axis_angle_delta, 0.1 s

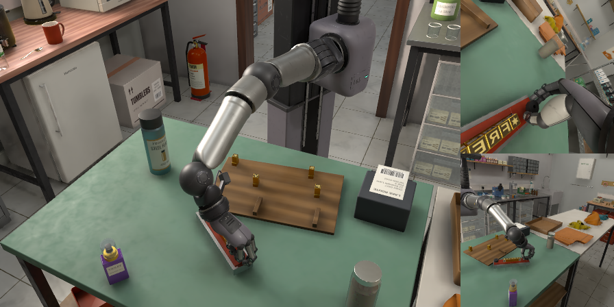R 331 -656 41, 0 0 -100, 98 22 0, 24, tips 13 21 104, 20 57 106, 5 58 105, -9 34 56. Base. Camera 800 -1006 749, -65 47 -59, 62 79 -5

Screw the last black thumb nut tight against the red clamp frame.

position: 0.1 0.0 0.1; rotation: 0.02 0.00 -1.00 4.0; gripper: 1.7; thumb: 0.0 0.1 0.0; index: 0.0 -0.6 0.0; middle: 0.0 -0.5 0.0; ring: 0.0 0.0 0.0
base: 0.0 0.0 0.0
